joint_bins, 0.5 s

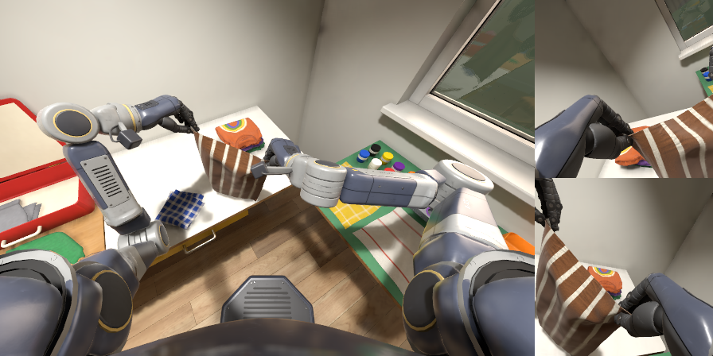R joints 34 73 -88 128 22 -80 93, 440 0 1033, 28 36 -89, 95 4 32, 0, tips 16 42 124, 22 51 126, 4 46 125, -12 47 122, -28 49 109. L joints 33 42 -9 110 59 -96 -18, 507 209 1106, 35 -32 -88, -74 49 -47, 0, tips 16 -42 124, 22 -51 126, 6 -47 126, -12 -47 122, -27 -49 110. Torso joints 579. Base. Head 0 54. Camera 106 0 1430, 58 0 -81, 0 -100 0

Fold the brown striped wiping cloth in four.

92 144 129 133 115 66 137 0 128 128 128 128 128 128 128 128 128 128 128 128 128 128 128 132 104 128 142 121 134 120 0 128 128 128 128 128 128 128 128 128 128 128 128 128 128 128 128 128 128 128 128 128
